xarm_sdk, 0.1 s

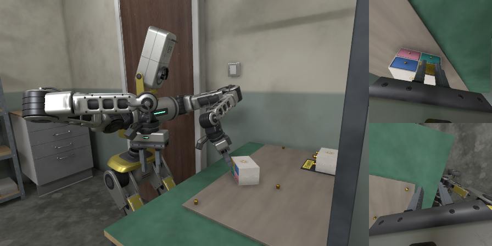R 349 -270 154, 0 0 -100, -89 -45 0, 36. L 429 90 67, 31 29 -91, -69 73 0, 22. Base. Camera 844 -687 434, -63 75 -21, 77 64 -3
right.set_servo_cartesian([349.3, -270.3, 154.3, 180.0, 0.0, -63.5])
right.set_gripper_position(282)
left.set_servo_cartesian([429.3, 90.4, 67.2, -179.9, 24.8, -136.7])
left.set_gripper_position(169)
base.move(0.0, 0.0, 0.0)

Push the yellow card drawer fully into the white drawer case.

left.set_servo_cartesian([417.2, 76.3, 73.6, -178.1, 23.4, -132.7])
